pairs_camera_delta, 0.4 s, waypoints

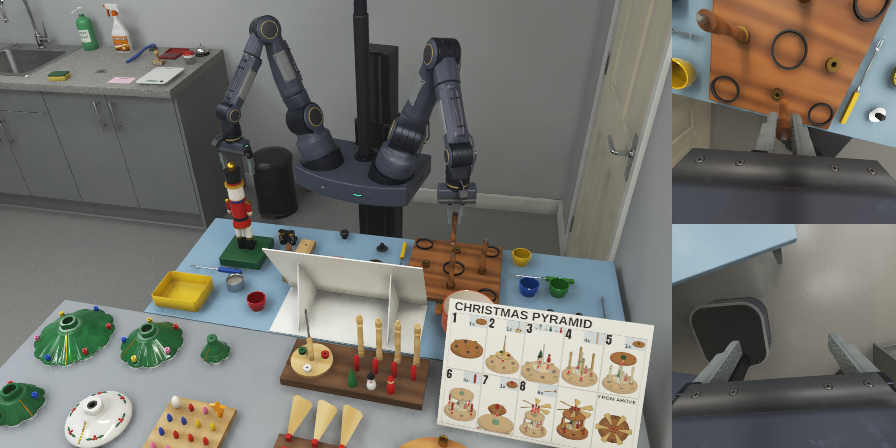R -361 -204 2085, 6 81 58, -89 -22 40, 110. L 364 -13 1723, 6 82 58, -99 0 10, 17. Base. Camera 1902, -6 -82 -58

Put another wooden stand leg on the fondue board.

R: position x=+0 y=+0 z=+0 | L: position x=+14 y=+6 z=+4 rotation rx=-0.2 ry=-3.7 rz=-2.6 grip=-17 | base forward=+0 left=+0 turn_left=+0.0
